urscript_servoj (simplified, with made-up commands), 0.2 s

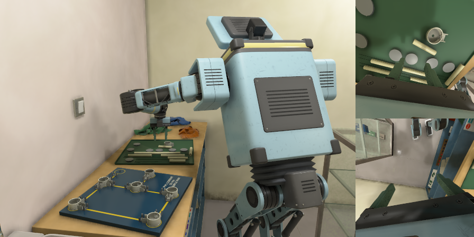R joints 106 45 -60 140 102 -110 96, 318 -181 1006, 0 0 -100, 0 100 0, 110. L joints 90 62 -77 102 -104 83 26, 479 367 803, -1 1 -100, -22 -98 -1, 52. Torso joints 405. Base. Camera -909 604 1249, 95 -23 -23, -24 -97 -2
right: servoj([1.8467, 0.7826, -1.0460, 2.4478, 1.7869, -1.9230, 1.6680])
right: rq_move(0)
left: servoj([1.5697, 1.0879, -1.3404, 1.7754, -1.8188, 1.4476, 0.4618])
left: rq_move(135)
set_torso([0.405])
set_base([0.000, 0.000, 0.0000])

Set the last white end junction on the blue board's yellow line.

right: servoj([1.8459, 0.7834, -1.0457, 2.4482, 1.7870, -1.9222, 1.6675])
left: servoj([1.5984, 0.9268, -1.3328, 1.6260, -1.8437, 1.4786, 0.5079])
